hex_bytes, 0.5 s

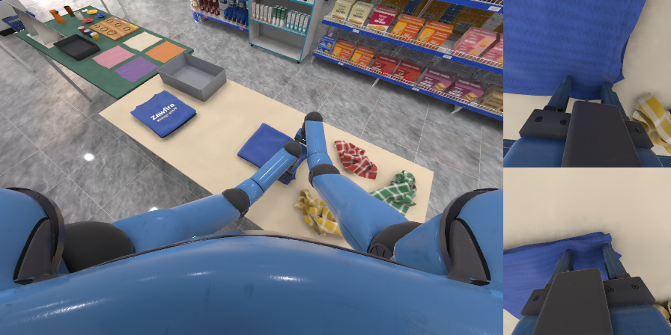R 278 790 547, 0 100 1, 83 1 -56, 57. L 164 790 380, 0 100 1, 83 1 -56, 57. Base. Head 0 62. Camera 811, 0 88 47, 100 0 0

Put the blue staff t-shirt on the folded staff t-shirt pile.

7FA7CE80C80B7EE8017B68067C18097FA8057FF788800800800800800
